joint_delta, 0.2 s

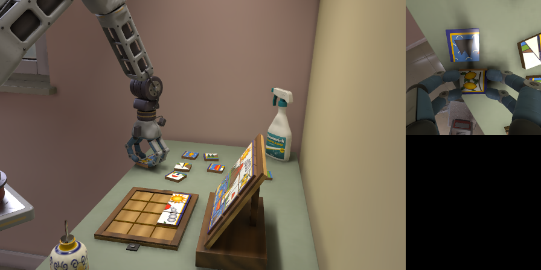R joints -4 41 110 0 29 81, 818 37 785, 0 0 -100, 22 -98 0, 43, tips 18 -29 131, 18 29 130, -18 29 130, -18 -29 130. Torso joints 371. Base. Camera 142 -841 1242, 69 65 -31, 69 -72 4

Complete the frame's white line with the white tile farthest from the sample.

R517469523500509473485t500506498i500493498m500493498r500506498 B500500500
